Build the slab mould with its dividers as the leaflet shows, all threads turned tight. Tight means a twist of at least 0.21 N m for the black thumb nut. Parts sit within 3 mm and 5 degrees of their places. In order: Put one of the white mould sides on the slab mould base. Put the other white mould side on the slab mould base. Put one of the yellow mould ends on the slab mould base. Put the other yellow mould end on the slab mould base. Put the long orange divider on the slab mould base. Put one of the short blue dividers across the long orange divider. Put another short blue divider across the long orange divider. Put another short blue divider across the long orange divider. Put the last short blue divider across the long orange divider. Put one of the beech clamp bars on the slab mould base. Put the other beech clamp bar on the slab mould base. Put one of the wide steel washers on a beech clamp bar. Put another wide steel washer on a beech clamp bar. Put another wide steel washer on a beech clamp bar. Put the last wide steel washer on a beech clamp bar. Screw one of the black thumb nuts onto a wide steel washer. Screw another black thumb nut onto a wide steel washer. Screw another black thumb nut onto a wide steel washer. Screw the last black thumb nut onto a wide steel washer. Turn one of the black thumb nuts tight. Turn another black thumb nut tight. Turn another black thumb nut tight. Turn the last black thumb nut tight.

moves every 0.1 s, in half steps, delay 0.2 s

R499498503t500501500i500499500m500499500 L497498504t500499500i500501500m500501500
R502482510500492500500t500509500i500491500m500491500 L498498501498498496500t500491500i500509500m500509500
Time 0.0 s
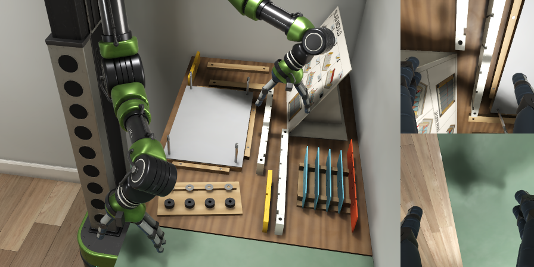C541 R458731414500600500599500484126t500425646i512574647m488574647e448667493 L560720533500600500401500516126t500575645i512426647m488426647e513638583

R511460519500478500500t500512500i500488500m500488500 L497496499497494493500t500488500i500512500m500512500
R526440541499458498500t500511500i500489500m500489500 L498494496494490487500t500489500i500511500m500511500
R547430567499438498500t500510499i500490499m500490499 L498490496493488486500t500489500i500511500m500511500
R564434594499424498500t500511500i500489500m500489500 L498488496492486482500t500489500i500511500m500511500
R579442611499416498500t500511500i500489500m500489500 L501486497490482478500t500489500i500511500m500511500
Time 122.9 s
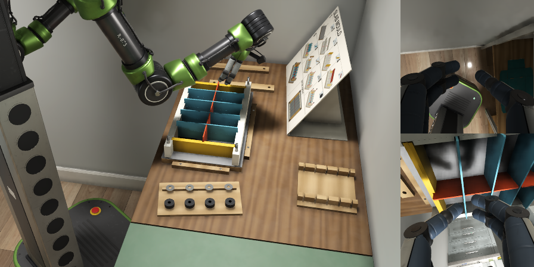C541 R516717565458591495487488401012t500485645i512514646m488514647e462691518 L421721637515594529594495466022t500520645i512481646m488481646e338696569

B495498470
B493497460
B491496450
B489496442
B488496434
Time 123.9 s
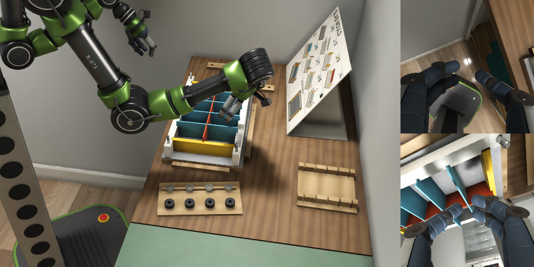C541 R516717507459591509454488412012t500485645i512514646m488514647e447691479 L451721607524594522577495436022t500520645i512481646m488481646e350696572

B485495416
B486495417
B486495420
B487495425
B487495431
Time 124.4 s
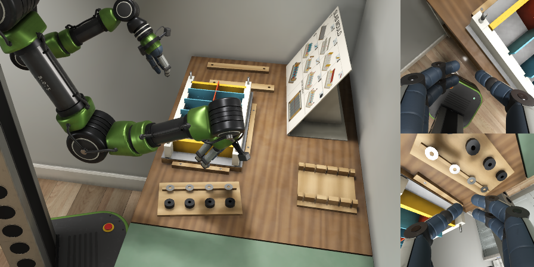C541 R501717464463591520432489427012t500485645i512514646m488514647e429691458 L466720578529594515557495418022t500520645i512481646m488481646e358696571

B489496437
B491496445
B492497454
B493497464
B495498474
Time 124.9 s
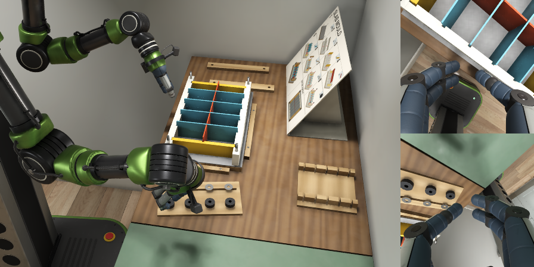C541 R479717430469591528417489446012t500485645i512514646m488514647e408691442 L472720549532594507536495407022t500520645i512481646m488481646e366696569

B498499484
hold
hold
hold
hold
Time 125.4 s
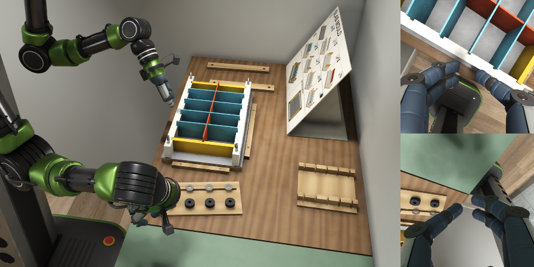C541 R469717420472591531413489453012t500485645i512514646m488514647e400691437 L472721539532594505527495404022t500520645i512481646m488481646e368696567

hold
L522488514499504503500t500503500i500497500m500497500
L550482532501508506500t500511500i500489500m500489500
L588478556500512509500t500512500i500488500m500488500
L614482575499514512500
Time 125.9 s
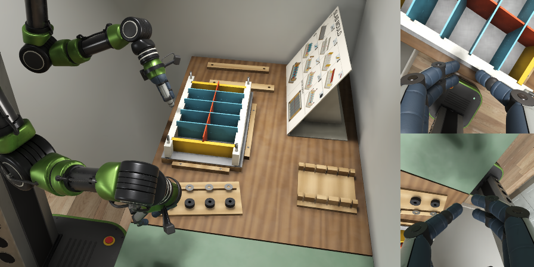C541 R469716420471591531413488453012t500485645i512514646m488514647e400691437 L473720540532595504527495404022t500520645i512481646m488481646e369696567

L631486591500516513500
L637490604500518515500
L634496617500520515500
L630502623500522515500
L619510628503522516500
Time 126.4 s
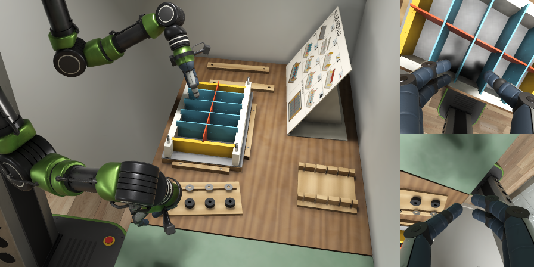C541 R470717420471591531413488453012t500485645i512514646m488514647e400691437 L494718554525597501518496402046t500532645i512469646m488469646e398697565

L608516628503522516500
L590524628503522516500
L573534625503522516500
L553546619505522515500
L535558609505520515500
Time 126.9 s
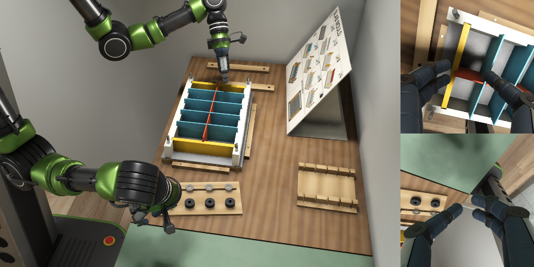C541 R469717420471591531413488453012t500485645i512514646m488514647e399691437 L518720579513599499503499400046t500532645i512469646m488469646e429687576

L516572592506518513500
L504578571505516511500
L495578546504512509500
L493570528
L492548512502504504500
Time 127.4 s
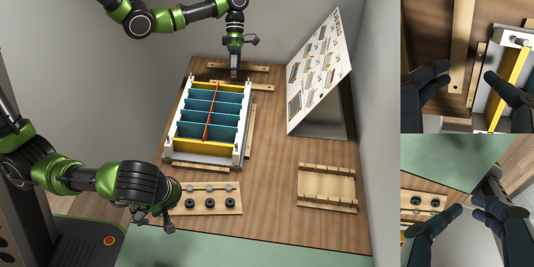C541 R469716421471591531413488453012t500485645i512514646m488514647e399691437 L526732600503600500489501401046t500532645i512469646m488469646e445674586

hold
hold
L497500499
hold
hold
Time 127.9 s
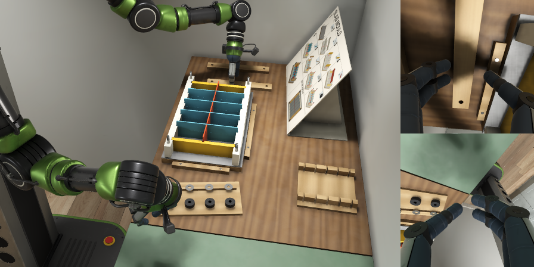C541 R469717420471591531413488453012t500485645i512514646m488514647e399691437 L525742603500600501486501401046t500532645i512469646m488469646e448671589

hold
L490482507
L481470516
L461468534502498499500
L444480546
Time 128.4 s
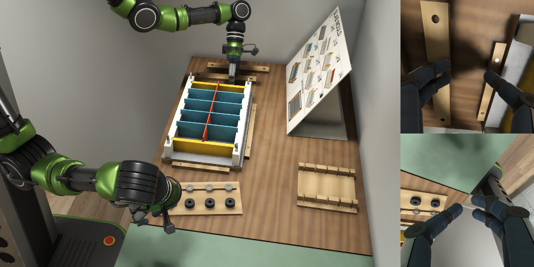C541 R469717420471591531413488453012t500485645i512514646m488514647e399691437 L525741604500600501486501401046t500532645i512469646m488469646e447672589

L443506548502496499500
L452526540
L470528525
hold
L494506505500500500500
